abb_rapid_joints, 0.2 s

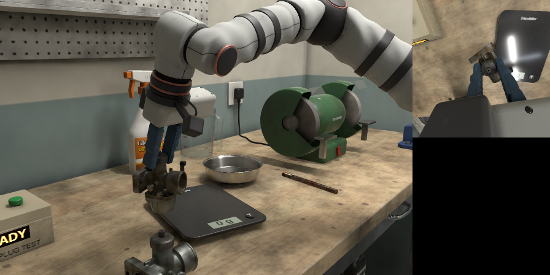R joints -18 129 86 109 -73 90, 410 -535 142, 2 -35 -94, -100 -5 0, 28. Torso joints 705. Camera 802 -45 324, -71 -67 -23, -68 73 0
MoveAbsJ [-18.4,129.5,85.7,109.3,-73.2,89.9], vmax, fine, tool0;
g_MoveTo 28.5;
Set_torso [705.3];

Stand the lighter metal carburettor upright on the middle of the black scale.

MoveAbsJ [-14.4,125.7,87.9,105.5,-79.0,98.5], vmax, fine, tool0;
g_MoveTo 18.6;
